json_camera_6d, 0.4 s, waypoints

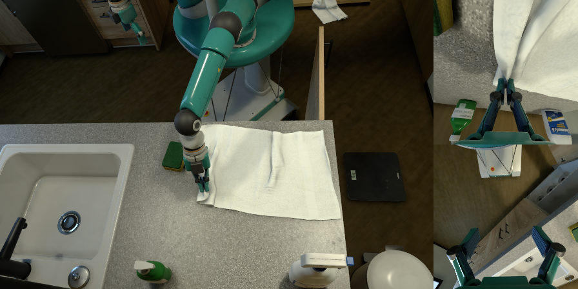R -281 -376 1121, 15 48 86, 64 62 -46, 96. L -39 128 988, 16 80 58, 98 -17 -4, 3. Camera 1821, -15 -48 -86
{"right": {"position": [-0.281, -0.376, 1.121], "rotation": [0.754, -0.620, 0.217, 0.640, 0.618, -0.456], "gripper": 0.096}, "left": {"position": [-0.039, 0.128, 0.988], "rotation": [-0.066, -0.574, 0.816, 0.985, -0.170, -0.040], "gripper": 0.003}}

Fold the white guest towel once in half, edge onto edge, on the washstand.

{"right": {"position": [-0.281, -0.376, 1.121], "rotation": [0.754, -0.620, 0.218, 0.640, 0.618, -0.456], "gripper": 0.096}, "left": {"position": [-0.069, 0.122, 0.974], "rotation": [0.055, -0.567, 0.822, 0.998, 0.006, -0.062], "gripper": 0.000}}
